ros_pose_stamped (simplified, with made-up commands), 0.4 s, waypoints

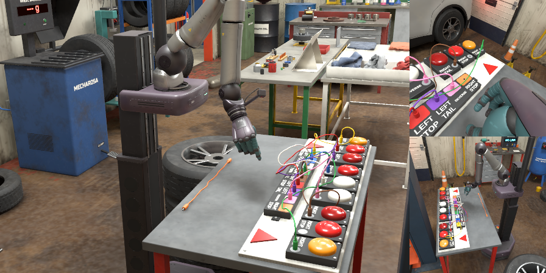R 432 -122 152, 37 14 -92, 33 -94 -1, 12, tips 15 27 124, 15 66 125, 7 43 74, -10 40 66, -21 39 60. Base. Camera 877 -1640 764, -37 87 -33, 92 38 -2
pose: {position: {x: 0.4324, y: -0.1221, z: 0.1517}, orientation: {x: -0.966, y: -0.163, z: -0.196, w: 0.041}}
gripper: {position: 0.0124}
thumb: {thumb_x: 0.0151, thumb_y: 0.0274, thumb_z: 0.1244}
index: {index_x: 0.0153, index_y: 0.0665, index_z: 0.1253}
middle: {middle_x: 0.0066, middle_y: 0.0433, middle_z: 0.0736}
ring: {ring_x: -0.0098, ring_y: 0.0401, ring_z: 0.0661}
little: {little_x: -0.0212, little_y: 0.0393, little_z: 0.0600}
base: {forward: 0.0000, left: 0.0000, turn_left: 0.000}

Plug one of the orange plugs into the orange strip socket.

pose: {position: {x: 0.3760, y: -0.0500, z: 0.1344}, orientation: {x: -0.997, y: 0.050, z: -0.057, w: 0.011}}
thumb: {thumb_x: 0.0150, thumb_y: 0.0275, thumb_z: 0.1244}
index: {index_x: 0.0150, index_y: 0.0670, index_z: 0.1251}
middle: {middle_x: 0.0066, middle_y: 0.0434, middle_z: 0.0738}
ring: {ring_x: -0.0099, ring_y: 0.0401, ring_z: 0.0655}
little: {little_x: -0.0210, little_y: 0.0393, little_z: 0.0601}
base: {forward: 0.0000, left: -0.0001, turn_left: 0.000}
